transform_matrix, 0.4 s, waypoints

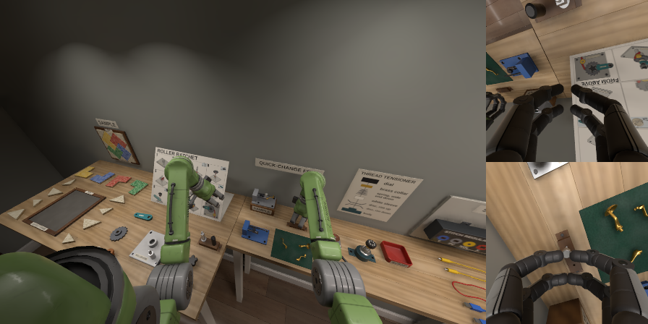R 629 -72 37, 1 0 -100, -94 33 -1, 7, tips 19 -12 130, 18 11 131, -18 6 129, -18 -6 129. L 529 296 157, 38 -21 -90, 29 95 -10, 10, tips 18 13 147, 18 -13 147, -18 -13 146, -18 13 147. Base. Camera 118 30 705, 77 26 -59, 32 -95 0
right matrix: -0.332 -0.943 0.006 0.629 -0.943 0.332 0.000 -0.072 -0.002 -0.005 -1.000 0.037; gripper: 0.007; thumb: 0.019 -0.012 0.130; index: 0.018 0.011 0.131; middle: -0.018 0.006 0.129; ring: -0.018 -0.006 0.129
left matrix: -0.877 0.294 0.380 0.529 0.226 0.950 -0.215 0.296 -0.424 -0.103 -0.900 0.157; gripper: 0.010; thumb: 0.018 0.013 0.147; index: 0.018 -0.013 0.147; middle: -0.018 -0.013 0.146; ring: -0.018 0.013 0.147
base: 0.000 0.000 0.000

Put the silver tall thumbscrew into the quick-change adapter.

right matrix: -0.331 -0.944 0.004 0.618 -0.944 0.331 0.000 -0.053 -0.002 -0.004 -1.000 0.082; gripper: 0.000; thumb: 0.019 -0.006 0.127; index: 0.018 0.002 0.126; middle: -0.018 -0.001 0.126; ring: -0.018 0.001 0.126
left matrix: -0.876 0.294 0.381 0.529 0.226 0.950 -0.214 0.296 -0.425 -0.101 -0.899 0.157; gripper: 0.011; ring: -0.018 0.013 0.146
